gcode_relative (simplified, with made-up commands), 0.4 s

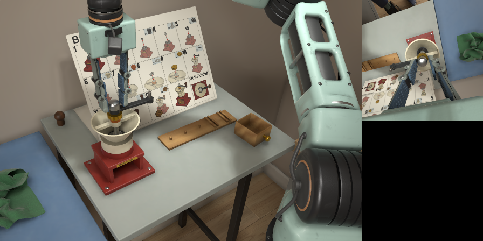R 501 -100 221, 0 0 -100, 46 89 0, 34. Base. Camera 82 413 679, 34 -71 -62, -88 -47 5

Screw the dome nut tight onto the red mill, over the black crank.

G91 G1 X0.0 Y0.0 Z0.0 A0.0 B0.0 C0.2 S16.9
